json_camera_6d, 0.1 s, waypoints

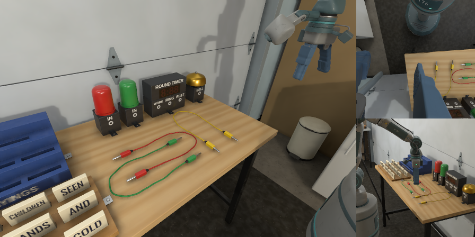R 405 -144 610, -4 84 54, -95 14 -28, 90. Base. Camera 471, 4 -84 -55
{"arm": {"position": [0.405, -0.144, 0.610], "rotation": [0.310, 0.528, -0.791, -0.950, 0.139, -0.280], "gripper": 0.090}, "base": [0.000, 0.000, 0.000]}

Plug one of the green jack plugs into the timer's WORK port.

{"arm": {"position": [0.403, -0.105, 0.634], "rotation": [0.310, 0.528, -0.790, -0.950, 0.139, -0.280], "gripper": 0.090}, "base": [0.000, 0.000, 0.000]}
